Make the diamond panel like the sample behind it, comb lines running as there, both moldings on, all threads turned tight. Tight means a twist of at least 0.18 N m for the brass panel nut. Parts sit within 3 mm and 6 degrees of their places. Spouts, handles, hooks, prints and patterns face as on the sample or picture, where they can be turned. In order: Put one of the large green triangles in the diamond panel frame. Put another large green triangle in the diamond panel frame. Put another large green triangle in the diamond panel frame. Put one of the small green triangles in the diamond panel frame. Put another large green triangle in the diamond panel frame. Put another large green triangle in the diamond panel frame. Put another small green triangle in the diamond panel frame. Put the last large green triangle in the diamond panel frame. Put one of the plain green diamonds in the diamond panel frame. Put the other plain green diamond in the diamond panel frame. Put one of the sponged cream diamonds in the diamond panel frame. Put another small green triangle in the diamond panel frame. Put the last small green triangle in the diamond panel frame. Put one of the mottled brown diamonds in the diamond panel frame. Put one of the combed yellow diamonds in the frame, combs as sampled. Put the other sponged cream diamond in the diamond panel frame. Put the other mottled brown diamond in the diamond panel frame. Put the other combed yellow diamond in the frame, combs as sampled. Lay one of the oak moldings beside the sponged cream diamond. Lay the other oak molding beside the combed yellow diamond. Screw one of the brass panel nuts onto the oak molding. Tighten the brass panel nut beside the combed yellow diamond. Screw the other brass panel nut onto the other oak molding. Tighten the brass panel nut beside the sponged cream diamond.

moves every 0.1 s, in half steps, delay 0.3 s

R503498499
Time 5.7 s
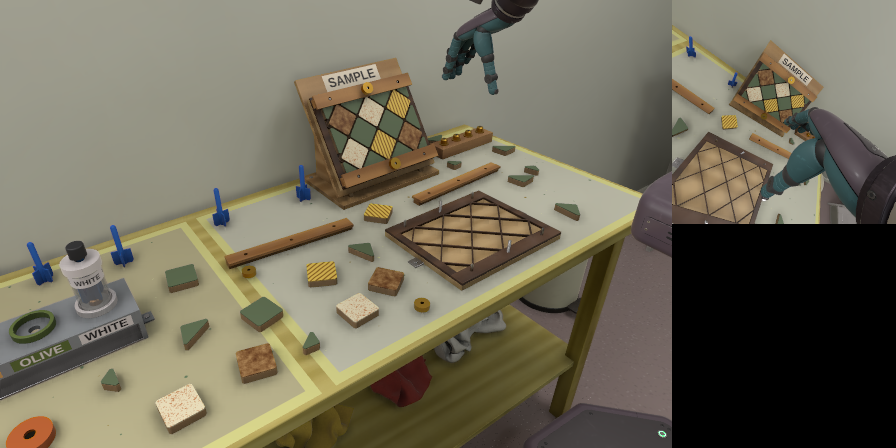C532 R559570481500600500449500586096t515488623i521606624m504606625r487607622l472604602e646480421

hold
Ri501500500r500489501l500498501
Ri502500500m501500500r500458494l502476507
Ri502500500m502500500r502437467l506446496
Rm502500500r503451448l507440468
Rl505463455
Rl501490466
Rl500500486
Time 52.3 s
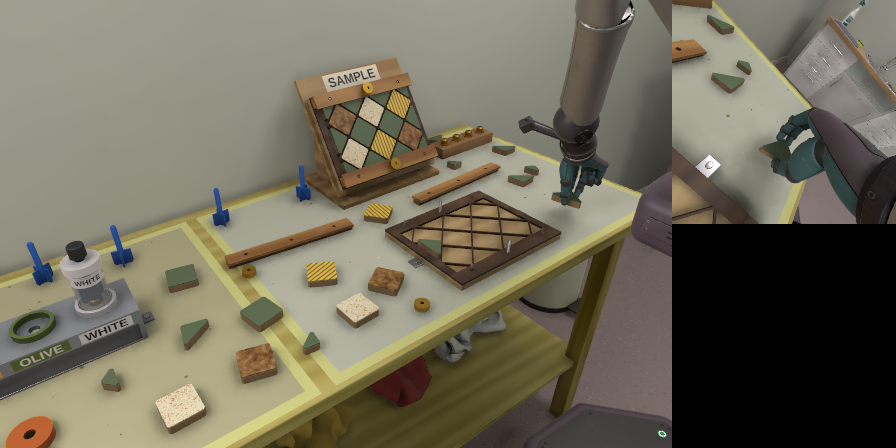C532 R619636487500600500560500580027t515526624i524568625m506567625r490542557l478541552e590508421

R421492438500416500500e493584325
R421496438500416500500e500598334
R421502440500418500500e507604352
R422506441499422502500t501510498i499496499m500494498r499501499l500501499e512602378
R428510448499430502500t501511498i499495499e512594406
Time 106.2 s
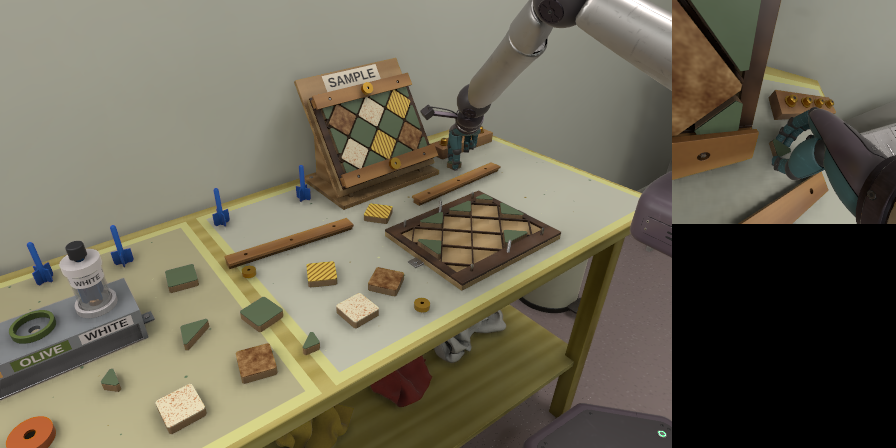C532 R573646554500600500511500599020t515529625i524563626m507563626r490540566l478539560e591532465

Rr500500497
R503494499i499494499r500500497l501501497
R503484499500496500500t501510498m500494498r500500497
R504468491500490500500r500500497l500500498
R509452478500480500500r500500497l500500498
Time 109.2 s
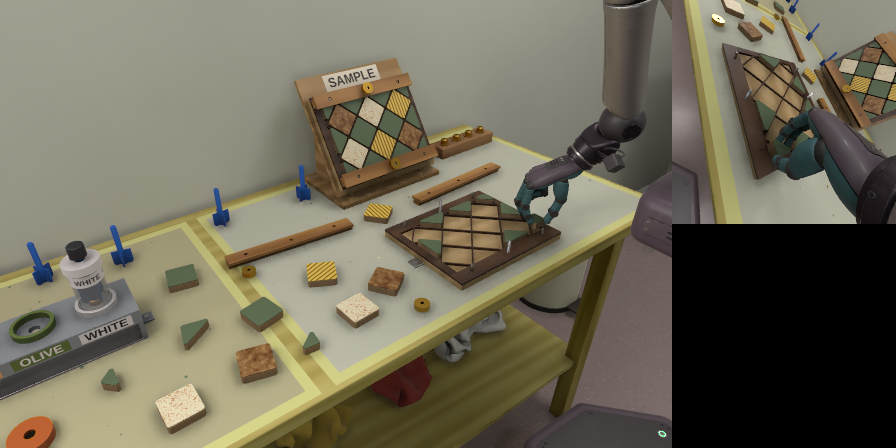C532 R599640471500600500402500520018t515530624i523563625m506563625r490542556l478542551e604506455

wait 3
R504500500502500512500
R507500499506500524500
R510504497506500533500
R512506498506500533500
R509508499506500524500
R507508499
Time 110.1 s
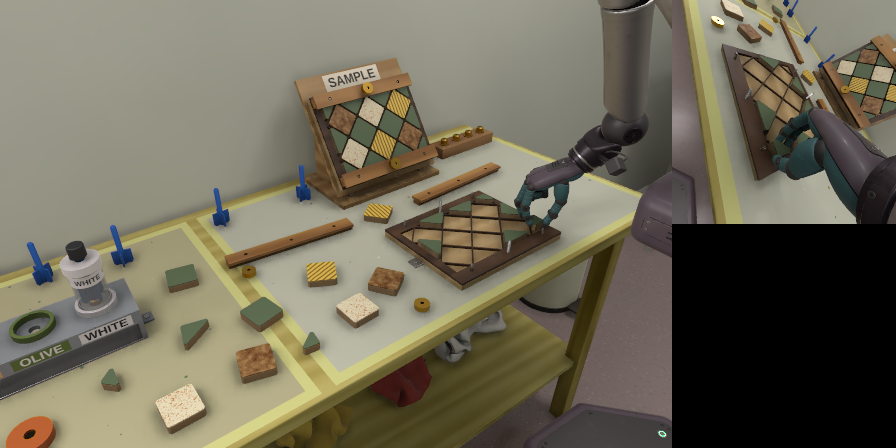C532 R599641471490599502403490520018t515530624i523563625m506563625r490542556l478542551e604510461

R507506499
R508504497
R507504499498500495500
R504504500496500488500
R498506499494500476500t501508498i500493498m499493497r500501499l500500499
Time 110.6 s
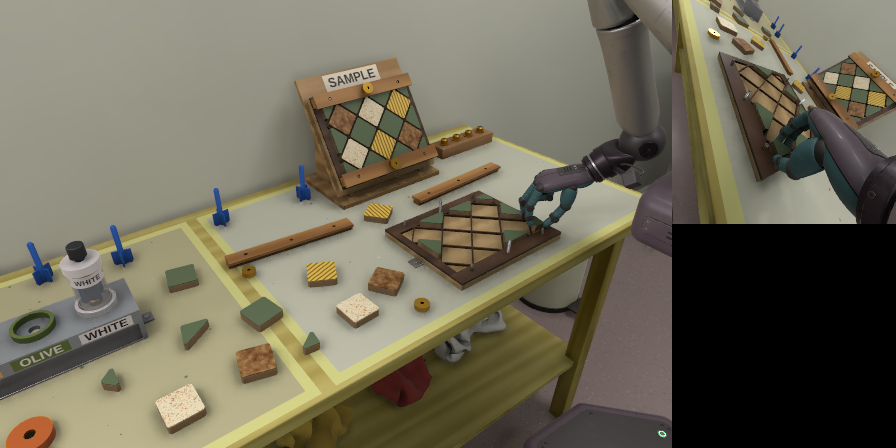C532 R600642471480598505404479520018t515531624i523564626m506564625r490542556l478542551e604517469

R491506501494500467500
R491504501494500472500
R496504500e489482463
hold
hold
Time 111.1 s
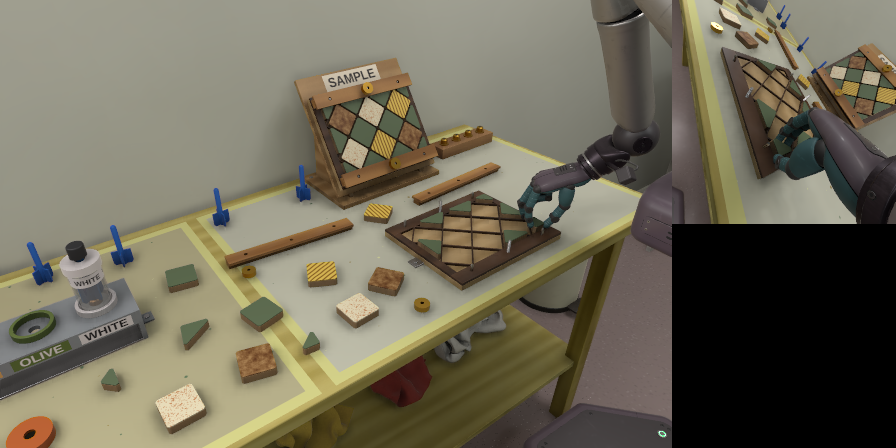C532 R600643471493600501402492520018t514531624i524564626m506564625r490543556l478542551e603510460

R503502499501500498500
hold
hold
hold
Rt501505499i499497499m500497499
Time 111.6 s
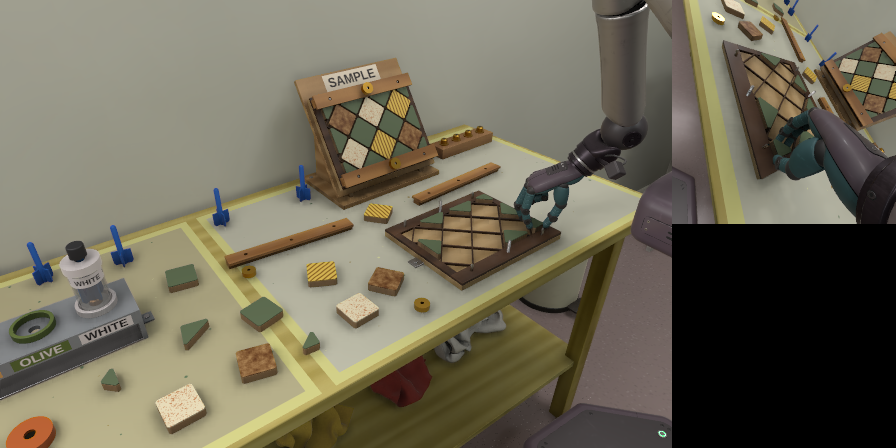C532 R600643472498600500402498520018t514531624i524563625m506564625r490543555l478542551e602509457

R503500499t500499500i500499500m500499500
Rt500498500i500502500m500502500
R504498500t500496500i500504500m500504500
R504494500t500495500i500505500m500505500
R503486499t500496500m500503500
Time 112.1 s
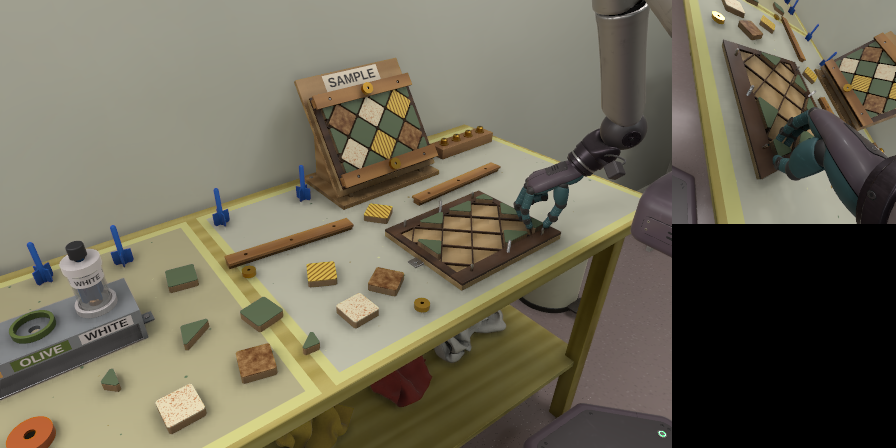C532 R600643471498600501402498520020t514530624i524565626m506565625r490543555l478542551e602509457

R503468499t500497500r500499502l500499501
R503452499501500498500r500498506l501498505
R503446499r500499504l501499504
R503448499499500497500r500499507l500500504
R502458501t501500500l501499504
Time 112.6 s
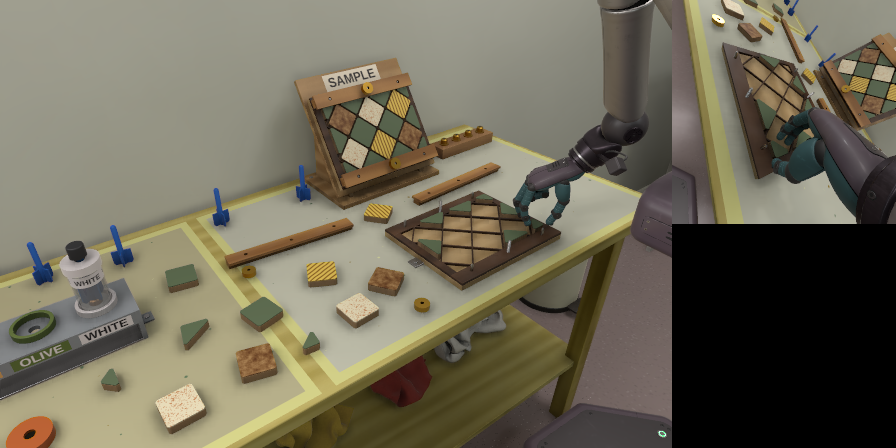C532 R600639471498600501402498520030t514525624i524569626m506569625r490542558l478540552e605505454

R502470501r500499505l501499504
Rr500500502
Rr500500501
Rl500500501
hold
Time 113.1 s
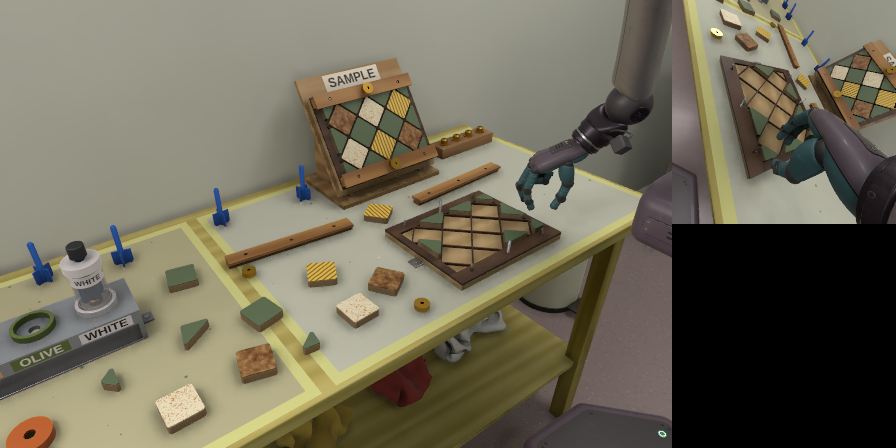C532 R600631471499600500402499520030t515524624i524569626m506569625r490540566l479539559e613496447

hold
B500502500
B499508501
B498518501
B498529502
R498498495501500498500 B497538502
B496545503
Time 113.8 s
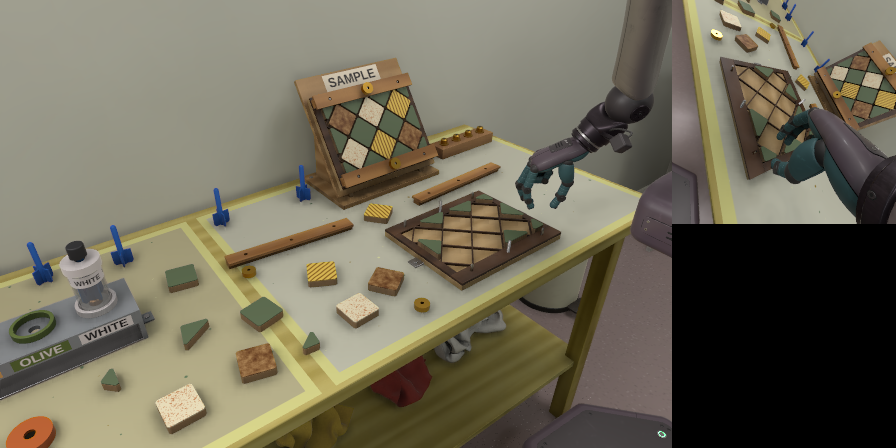C532 R599631470499600500402499520030t515524624i524569626m506569625r490540566l478539560e611496445

R499498497 B495552503
B495558504
B495563504
B494567505
B494570505
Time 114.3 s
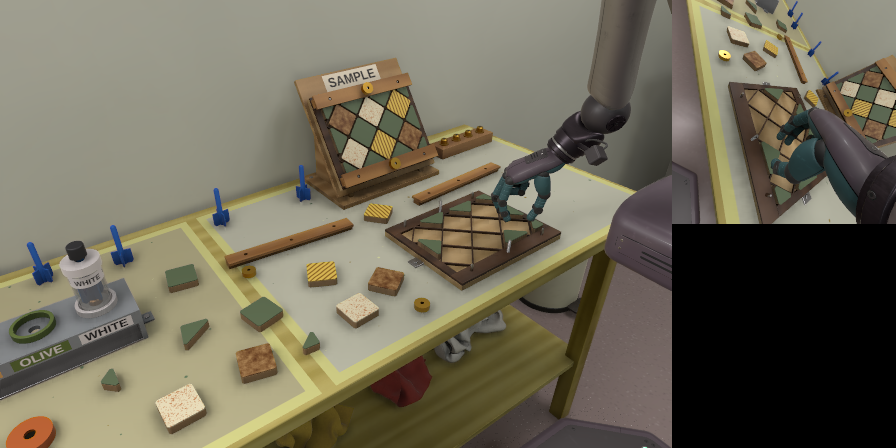C532 R579630456500600500402500519030t515524624i524569626m506569625r490540566l478539560e590495430

B494570505
B494570504
B493568504
B494565504
B495560504
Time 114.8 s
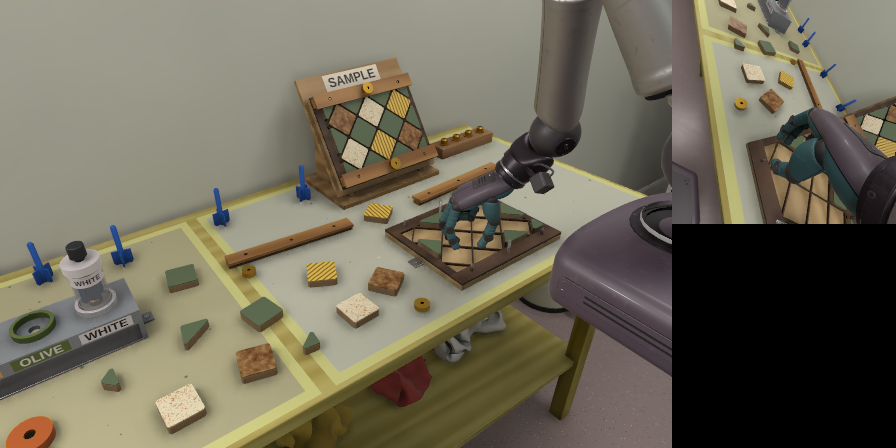C532 R549630433500600500402500518030t515524624i524569626m506569625r490540566l478539560e560495407

B495555504
R504500501 B496548503
B496540503
B497531502
B498523501
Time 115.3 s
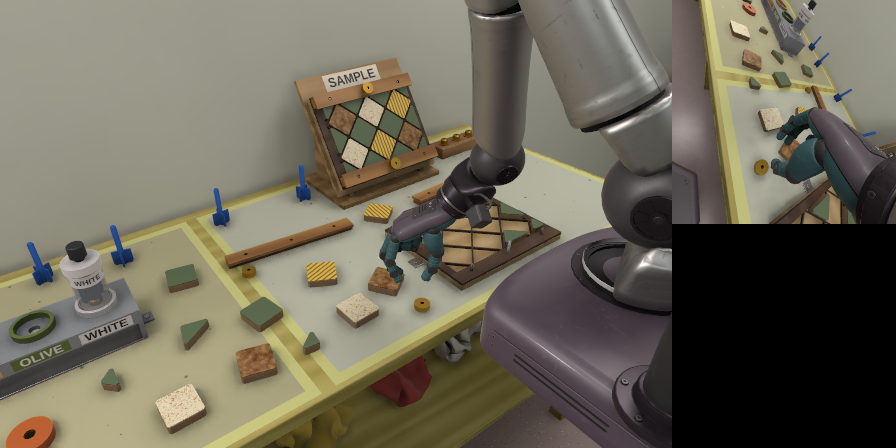C532 R522630412500600500401500516030t515524624i524569626m506569625r490540566l478539560e535495387

B499513501
hold
hold
hold
hold
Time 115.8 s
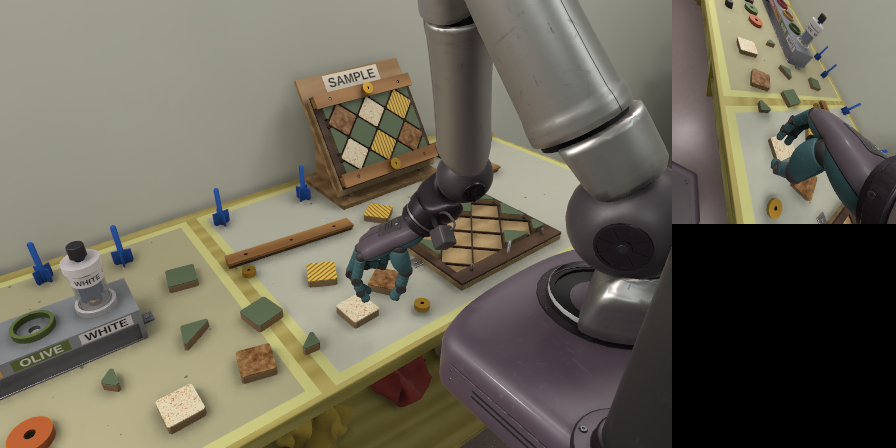C532 R512631404500600500401500515030t515524624i524569626m506569625r490540566l478539560e527496380

hold
R493500497500498500500
R481500494500494500500
R459500490500490500500
R436500483500484500500
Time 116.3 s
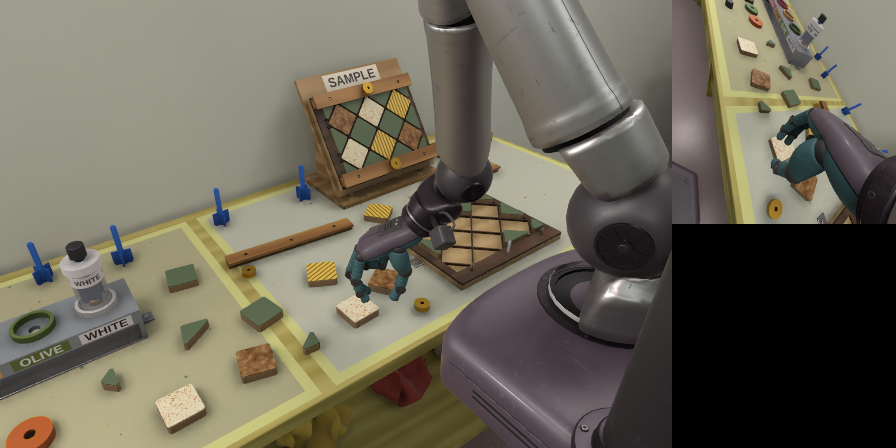C532 R512631404500600500401500515030t515524624i524569626m506569625r490540566l478539560e527495380

R408502476500480500500
R387502470500476500500
R372504466500474500500
R366504464499472502500e463518474
R364504463499472502500
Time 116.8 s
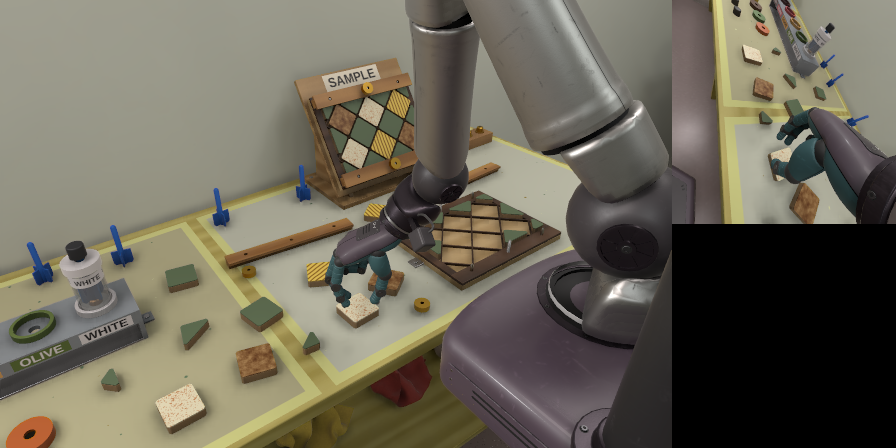C532 R500631401501600500400501506030t515524624i524569626m506569625r490540566l478539560e524496376

R363502465501470503500
R363502465501470503500
R363502465501470503500
R363502465500472500500
R363502465500472500500e444548480
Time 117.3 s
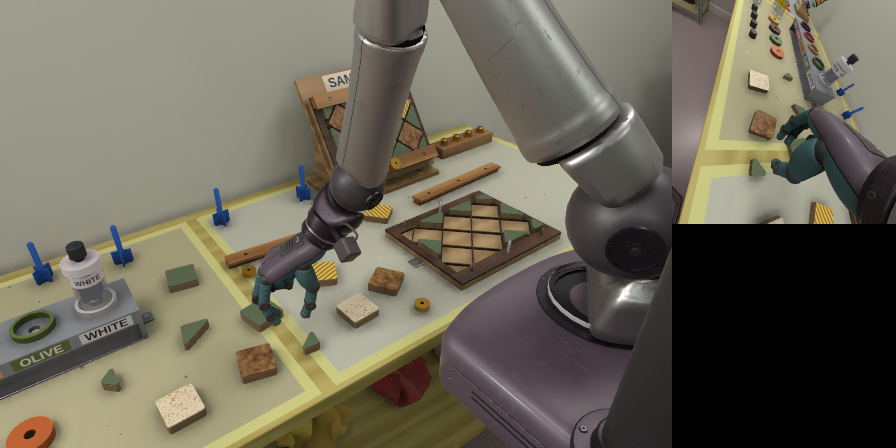C532 R471632394501600500401501485030t515524624i524569626m506569625r490540566l478539560e516501372

R361502464500472500500
R363504465499470502500
R364504463499470502500
R367506466501472503500
R375510467501474503500
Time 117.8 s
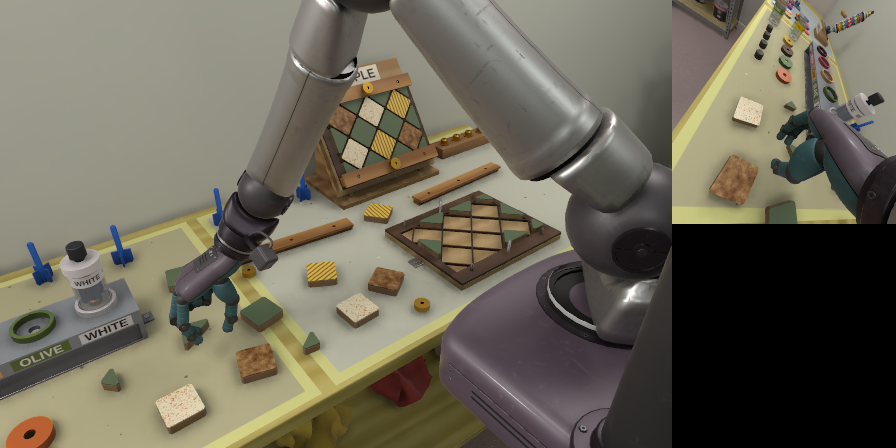C532 R441633387501600500407501464030t515524624i524569626m506569625r490540566l478539560e504511369

R387516470501478503500
R411524475499482502500
R434530482499486502500
R463530490
R483524495499494502500
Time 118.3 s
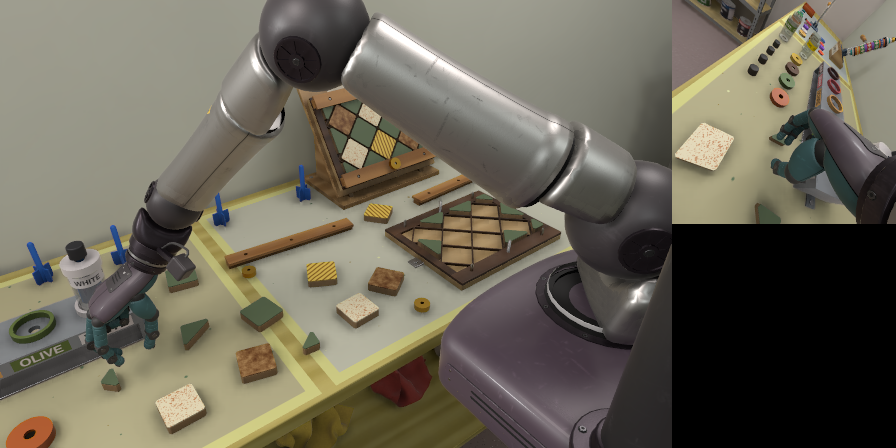C532 R414636381501600500415501447030t515524624i524569626m506569625r490540566l478539560e492528365

R496514499
hold
hold
hold
hold
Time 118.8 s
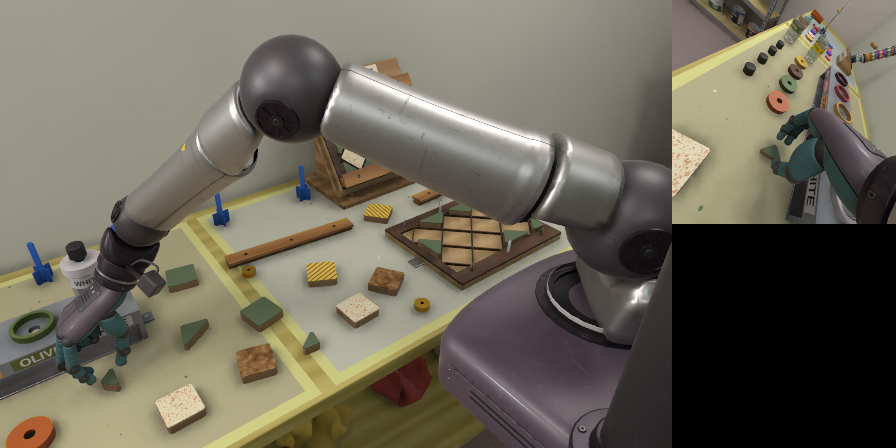C532 R407641379500600500419500442030t515524624i524569626m506569625r490540566l478539560e489535366

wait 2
R505502498502502501500
R506508496
R507516494500504500500
R506522496
R505522498500502500500
R504516500
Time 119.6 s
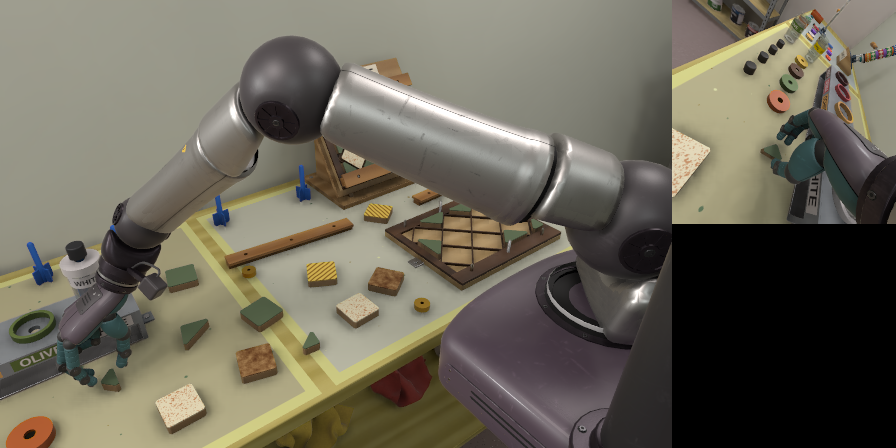C532 R407642379500600500418500443030t515524624i524569626m506569625r490540566l478539560e489535365

R502508501
hold
hold
hold
Rt500504500i500494500m500495500
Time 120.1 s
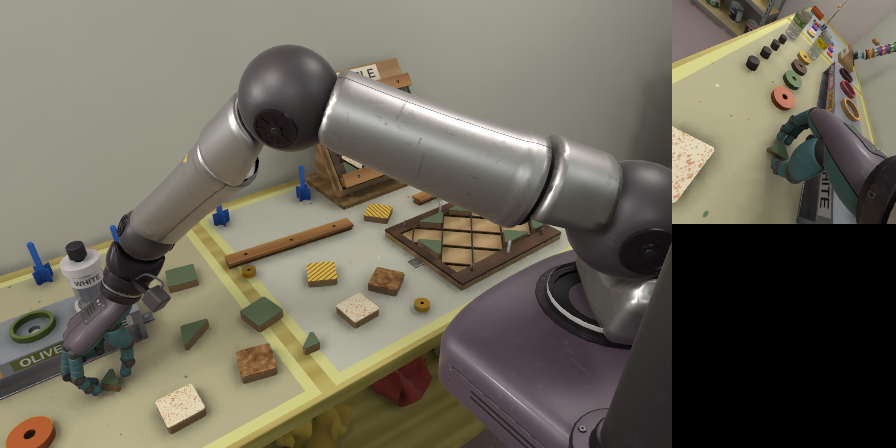C532 R408646378500600500417500444030t515524624i524569626m506569625r490540566l478539560e488537366

R503500499
Rt500504500i500494500m501495500
Rt500504500i500494500m501495500
Ri500494500m500495500
Rt500503500i500493499m500495500
Rt499500500i499498499m500499500
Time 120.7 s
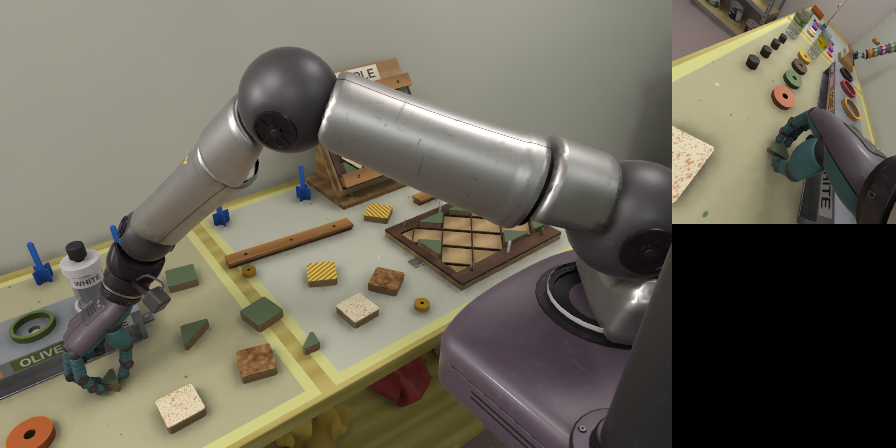C532 R408647378500600500417500444020t515529624i524563626m506564625r490540566l478539560e488538366

Rt500505499i499497499m500499499r500500499l501500499
Rt501510497i499496498m500497498r500500497l501500498
Rt502513496i499494498m499496498l501500497
R502492501r500500497
R502482501500502500500t501511497m500495498r500500497l501500497
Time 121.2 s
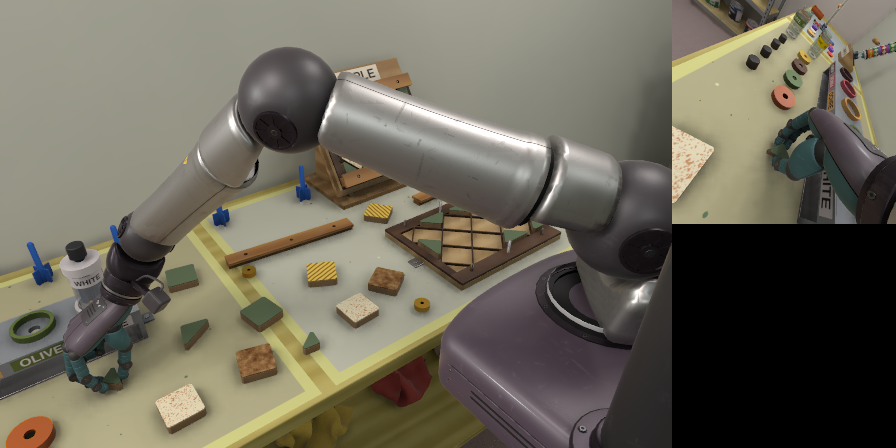C532 R408647378500600500417500444016t515529624i524559626m507560625r490540566l479539559e488538366

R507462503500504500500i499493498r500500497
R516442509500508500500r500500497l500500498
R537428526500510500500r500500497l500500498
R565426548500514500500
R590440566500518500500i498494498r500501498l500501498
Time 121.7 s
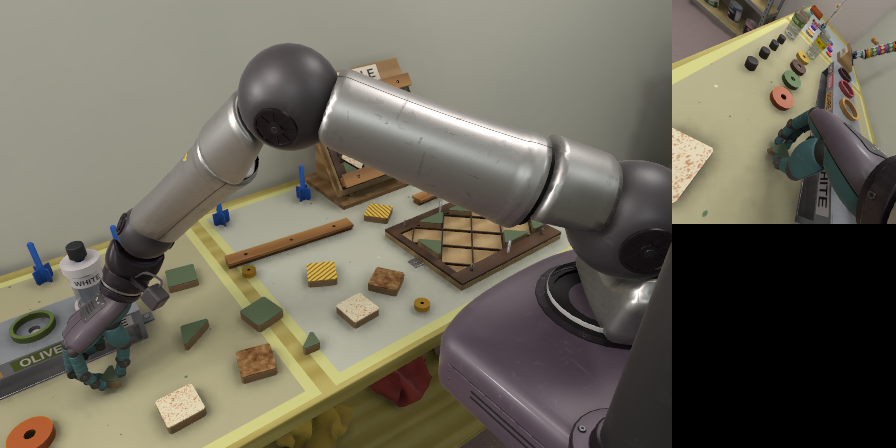C532 R408643379500600500417500445013t515531624i524559626m507560625r490540561l479539555e490534365

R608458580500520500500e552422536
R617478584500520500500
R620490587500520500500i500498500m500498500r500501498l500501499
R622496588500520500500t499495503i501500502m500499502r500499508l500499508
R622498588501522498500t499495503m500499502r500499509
